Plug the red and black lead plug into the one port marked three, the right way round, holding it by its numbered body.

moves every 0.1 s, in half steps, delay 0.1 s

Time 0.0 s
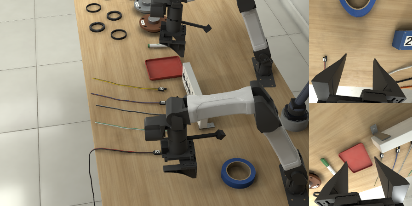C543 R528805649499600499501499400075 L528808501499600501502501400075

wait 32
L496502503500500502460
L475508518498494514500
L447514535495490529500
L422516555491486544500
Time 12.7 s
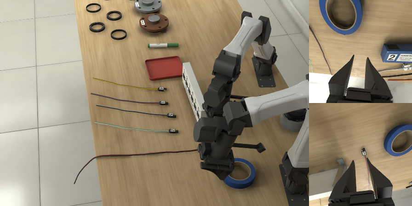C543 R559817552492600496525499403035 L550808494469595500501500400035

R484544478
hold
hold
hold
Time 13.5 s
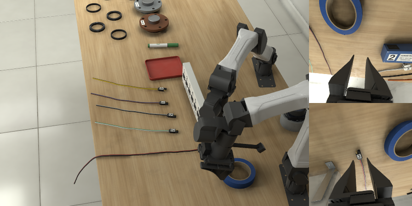C543 R557824548491600497527499404035 L550808494469595500501500400035

R498504502
hold
R496506503502498502500
R484514499504492510500
R471526495505488515500
R466536489503486518500
R469540487503488516500
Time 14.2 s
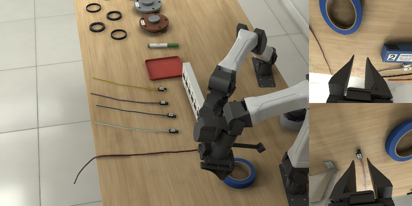C543 R556825548489599498529501404035 L550808494469595500501500400035

R478536489
R487530496503494508500
R495524505505496503500
R499520508
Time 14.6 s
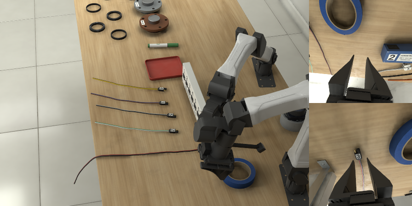C543 R553830547484599499532504406035 L550808494469595500501500400035

hold
R499508504502498500500
hold
hold
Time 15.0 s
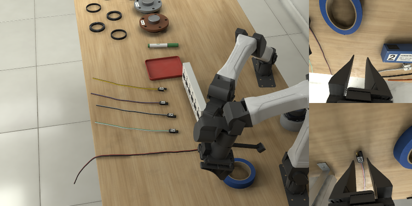C543 R553832548485599500533505406035 L550808494469595500501500400035

hold
R500502500500498502500
R500500500500500502500
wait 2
R498500498500500502465
hold
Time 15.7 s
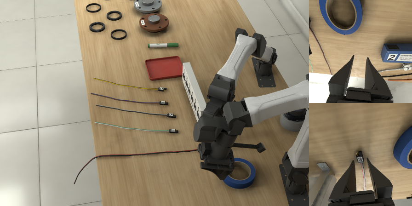C543 R553832548485599501533506406022 L550808494469595500501500400035

hold
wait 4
R504472512502504500500
R508444523502506498500
R506410523496508501500
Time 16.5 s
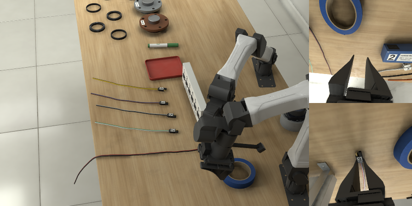C543 R553830549484599500532506406016 L550808494469595500501500400035

R500384522490510504500
R491374530487514506500
R479374544483518507500
R465380560481526507500
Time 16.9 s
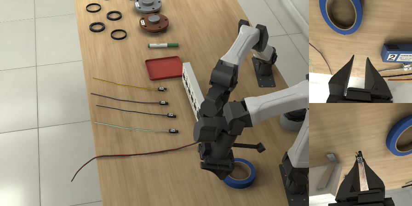C543 R552815551481598495528501404016 L550808494469595500501500400035

R451396571481532505500
R434428580484538503500
R421458588490542500500
R412484595495548497500
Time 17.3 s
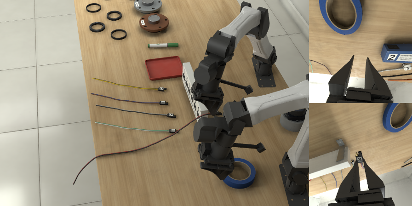C543 R543800561476596489514492401016 L550808494469595500501500400035

R407498598497550494500
R403510599497552492500
R404522597499554492500
R412540595500552488500
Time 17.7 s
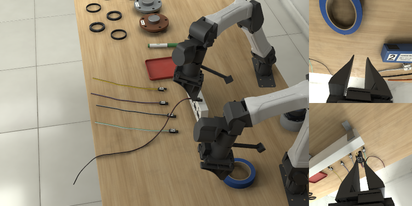C543 R528799577475597494488491401016 L550808494469595500501500400035

R424560593504550485500
R437568595507546481500
R446570592509542478500
R454566580507536481500
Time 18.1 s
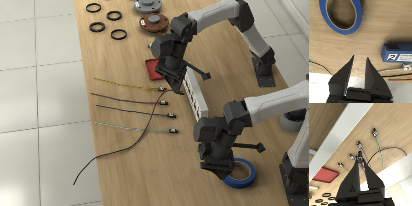C543 R516808592481598502464495407016 L550808494469595500501500400035

R462558565505528483500
R469546546502520488500
R472536529501514494500
R482522515499508496500
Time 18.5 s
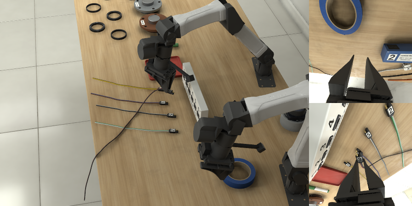C543 R509816603490599508451502413016 L550808494469595500501500400035

hold
hold
hold
hold
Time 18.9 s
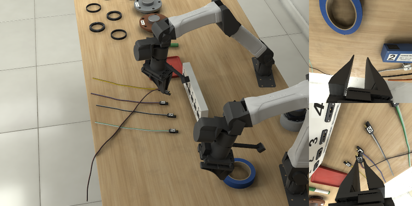C543 R508818604491599508449502414016 L550808494469595500501500400035

hold
hold
hold
hold
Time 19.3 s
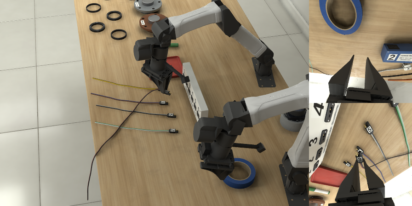C543 R508818604491599508449502414016 L550808494469595500501500400035

hold
hold
hold
hold
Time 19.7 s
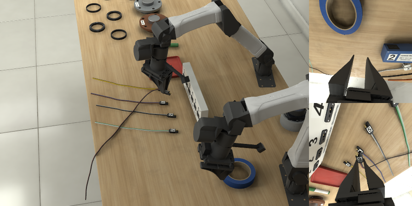C543 R508818604491599508449502414016 L550808494469595500501500400035

hold
hold
hold
R499502494498486502500
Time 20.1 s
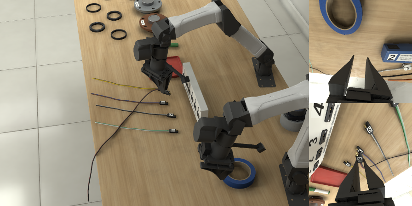C543 R508818604491599508449502414016 L550808494469595500501500400035

R499502492497472505500
R501502492497458507500
R503498491497448509500
R507494491497444509500
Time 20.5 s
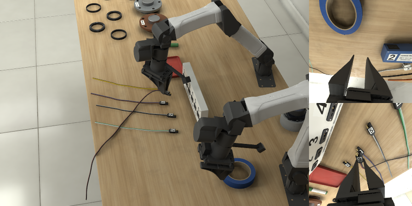C543 R509819604490599507458502409016 L550808494469595500501500400035

R509496492499442506500
R513496494501442504500
R517498495501442504500
R520498497500442502500
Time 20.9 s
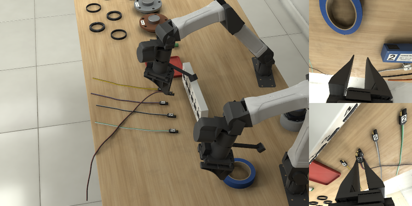C543 R511819603486599505481502402016 L550808494469595500501500400035

R522496496500440502500
R517496495501440504500
R519496495501442504500
R524496496500450502500
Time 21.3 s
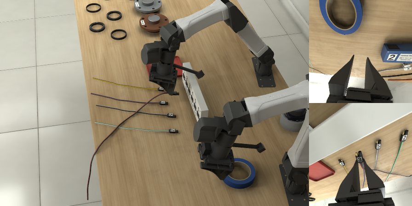C543 R516819603486599502510504401016 L550808494469595500501500400035

R528496499500462500500
R531496503502474498500
R529496503502484498500
R521496503
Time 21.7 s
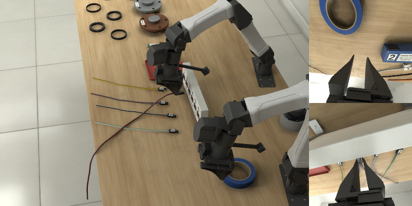C543 R520819603487599501524504403016 L550808494469595500501500400035

hold
hold
R500498498
hold
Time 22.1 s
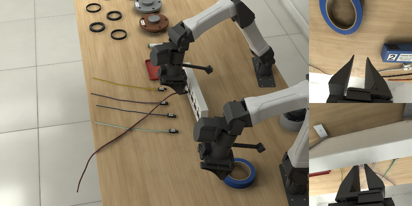C543 R522819604488599502526505404016 L550808494469595500501500400035

hold
hold
hold
hold
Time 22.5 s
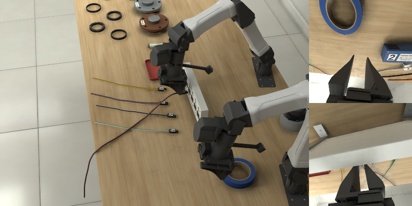C543 R522819604487599502526505404016 L550808494469595500501500400035

hold
hold
hold
hold
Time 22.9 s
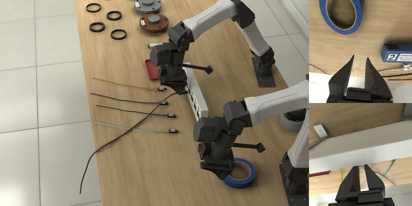C543 R522819604487599502526505404016 L550808494469595500501500400035

hold
hold
hold
hold
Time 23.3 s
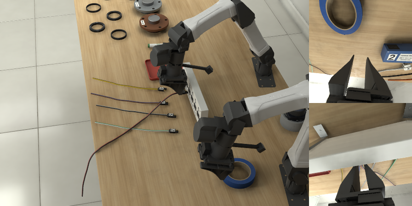C543 R522819604487599502526505404016 L550808494469595500501500400035

hold
hold
hold
hold
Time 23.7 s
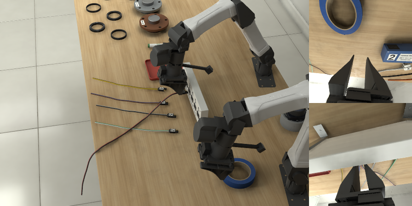C543 R522819604487599502526505404016 L550808494469595500501500400035

hold
hold
hold
hold
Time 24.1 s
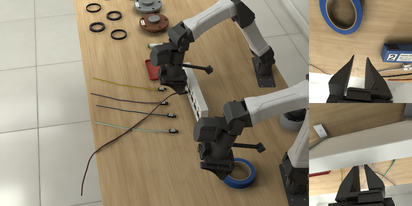C543 R522819604487599502526505404016 L550808494469595500501500400035

hold
R504494497
R506494499498496500500
R508492499
R508494499
R508496499
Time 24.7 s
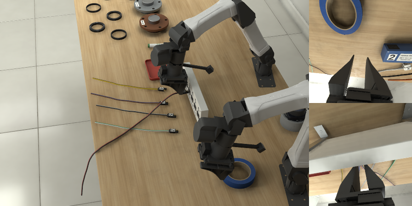C543 R523819604488599501527505404016 L550808494469595500501500400035

R508496499500498498500
R511498502
R517498505503498493500
R534498511504498485500
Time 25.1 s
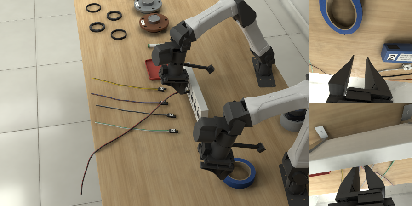C543 R524818604487599501527505404016 L550808494469595500501500400035

R551496516506498477500
R571494523509498468500
R585492527512498464500
R586492529512498462500
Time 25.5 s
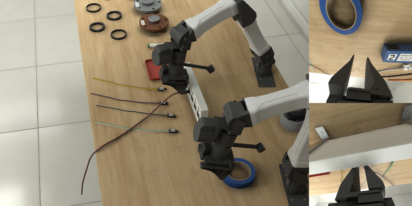C543 R525818604489599502528505404016 L550808494469595500501500400035

hold
R581490527
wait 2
R609482535516502447500
R632476541522502434500
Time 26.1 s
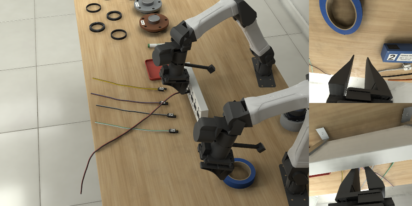C543 R525819604490599502528505404016 L550808494469595500501500400035

R632476539521504432500
R624478537
R619478535
R622478537517504441500
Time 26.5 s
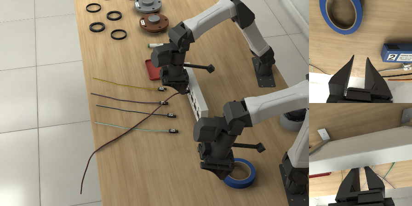C543 R526819604494600504528506404016 L550808494469595500501500400035

R659474553517502441500
R689470566519500440500
R667472554518502438500
R632476537521502432500
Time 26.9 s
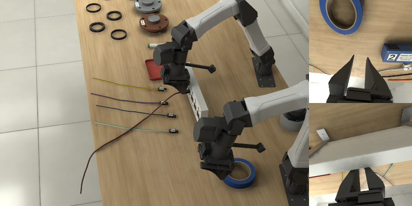C543 R527819605487599501527505404016 L550808494469595500501500400035

R619478533
R624476537
R658472551520502434500
R685468565518500438500
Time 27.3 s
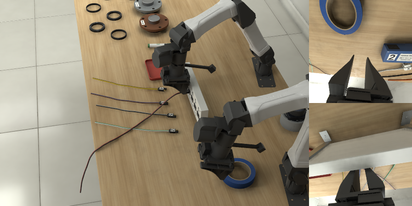C543 R527819605493600504528506404016 L550808494469595500501500400035

R672466561520500436500
R642468552521502432500
R591482534517502444500
R535494515509502470500
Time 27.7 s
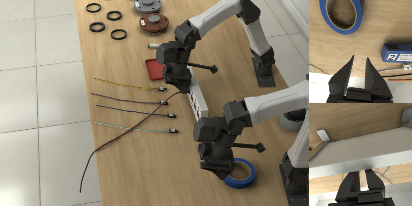C543 R527819605489599502527505404016 L550808494469595500501500400035

R477498494498502502500
R428498479491500530500
R419496475488500536500
R421496472
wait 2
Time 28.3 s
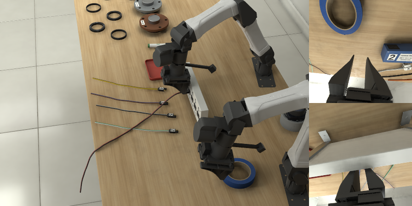C543 R525819605489599503527506404016 L550808494469595500501500400035

R485496494497500505500
R543494515507500479500
R592486532513502453500
R633476543520502436500
R637474546522502434500
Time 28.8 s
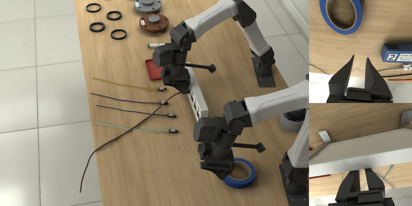C543 R526819605493600503527505404016 L550808494469595500501500400035

R638472548520502436500
R660472559
R686470569522502438500
R699470575524500435500
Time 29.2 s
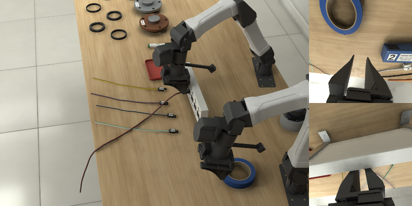C543 R527819605490599501527504404016 L550808494469595500501500400035

R701472577
R673470567528502424500
R639470554528502422500
R585480535521502442500
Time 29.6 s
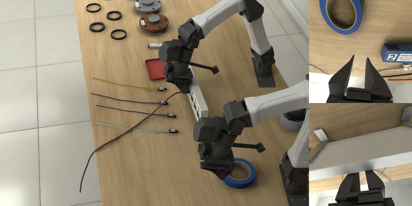C543 R527819605485599501527505404016 L550808494469595500501500400035

R529492516511502470500
R469496495500502502500
R418494479493502530500
R408494472490500536500
